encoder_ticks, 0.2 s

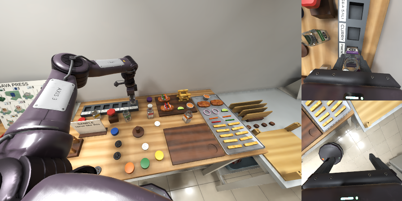R joints 7 130 -15 105 -72 37 103, 362 -507 269, 0 0 -100, 0 -100 0, 110. L joints 104 34 -129 58 -69 26 -126, 609 353 94, 0 0 -100, 87 49 0, 43. Torso joints 766. Base. Head 20 44. Camera 132 27 620, 67 25 -70, 34 -94 0
2123,3533,1877,3243,1232,2469,3223,110,3231,2434,581,2711,1267,2339,620,43,766,0,0,2048,2277,2553

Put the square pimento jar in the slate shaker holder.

2123,3533,1877,3243,1232,2469,3223,110,3216,2435,582,2706,1282,2338,616,37,766,0,0,2048,2277,2553
